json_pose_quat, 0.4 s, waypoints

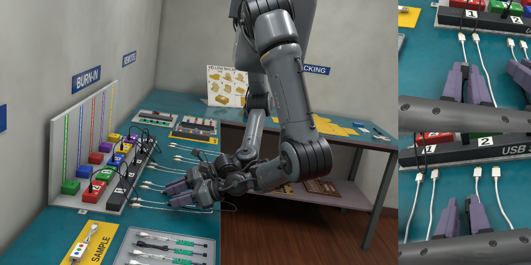R 229 -13 16, 86 12 -50, 13 -99 0, 21. L 198 104 36, 86 -12 -50, -14 -99 0, 15. Base. Camera 148 1174 605, 1 -95 -30, -99 -5 14
{"right": {"position": [0.229, -0.013, 0.016], "rotation": [0.033, -0.864, -0.059, -0.499], "gripper": 0.021}, "left": {"position": [0.198, 0.104, 0.036], "rotation": [0.034, 0.864, -0.060, 0.499], "gripper": 0.015}, "base": [0.000, 0.000, 0.000]}

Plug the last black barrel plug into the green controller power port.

{"right": {"position": [0.229, -0.011, 0.016]}, "left": {"gripper": 0.000}}
